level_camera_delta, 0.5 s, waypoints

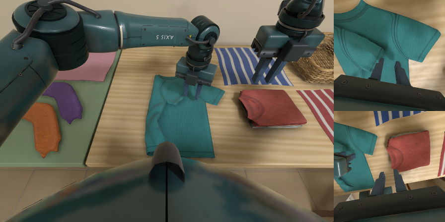R 248 265 317, 0 100 -1, 100 0 0, 23. L 85 389 380, -1 100 -1, 91 1 -41, 30. Base. Head 0 52. Camera 425, 0 79 62, 100 0 0

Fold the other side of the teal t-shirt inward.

R500499500500500501500 L504473498500500500500 B500500500 E501500
